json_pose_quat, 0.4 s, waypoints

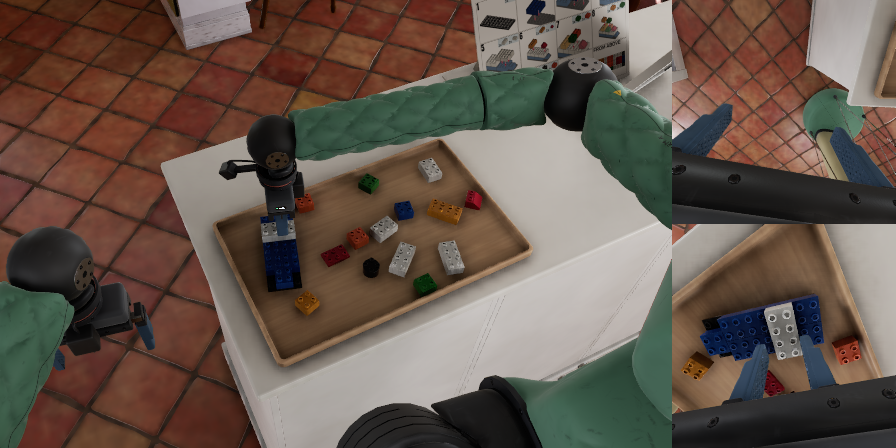R 679 265 79, 0 0 -100, 99 -10 0, 36. L 406 560 230, 0 0 -100, 0 -100 0, 110. Base. Camera -48 360 1033, 58 -16 -80, -26 -97 1
{"right": {"position": [0.679, 0.265, 0.079], "rotation": [0.001, -0.743, -0.669, -0.001], "gripper": 0.036}, "left": {"position": [0.406, 0.560, 0.230], "rotation": [0.001, 1.000, 0.000, -0.001], "gripper": 0.110}, "base": [0.000, 0.000, 0.000]}

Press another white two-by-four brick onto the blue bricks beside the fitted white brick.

{"right": {"position": [0.649, 0.190, 0.076], "rotation": [0.001, -0.740, -0.672, 0.000], "gripper": 0.073}, "left": {"position": [0.406, 0.559, 0.231], "rotation": [0.001, 1.000, 0.000, -0.002]}}
